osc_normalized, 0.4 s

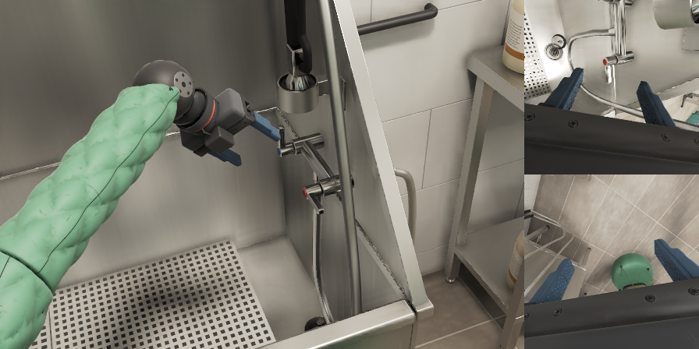R 896 62 1155, 0 0 -100, 0 -100 0, 110. L 476 708 1134, 54 -35 -76, 33 -75 58, 74. Camera -229 295 1736, 67 38 -63, 44 -90 -8

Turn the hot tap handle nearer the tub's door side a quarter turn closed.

[0.001, -0.002, 0.000, 0.000, 0.000, 0.000, -1.00, -0.055, -0.158, -0.242, -0.262, -0.244, 0.257, -0.02]
